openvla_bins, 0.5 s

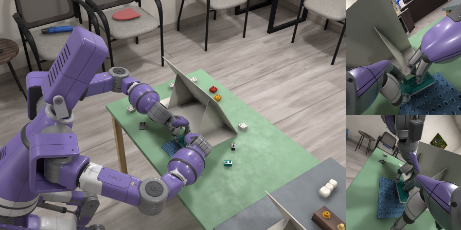R 72 159 1562, -2 62 78, -11 -78 62, 96, tips 15 -12 123, 23 99 126, 6 107 125, -10 40 66. L 38 102 1642, 4 77 64, -77 43 -47, 25, tips 15 -25 124, 25 -65 126, 7 -66 125, -10 -43 56. Base. Camera 1913, -1 -76 -65

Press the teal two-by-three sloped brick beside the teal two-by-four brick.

136 117 113 127 145 141 210 128 144 130 129 135 127 129 126 128 128 128 128 128 127 128 128 128 128 78 125 156 138 130 111 134 129 114 133 128 128 128 128 128 128
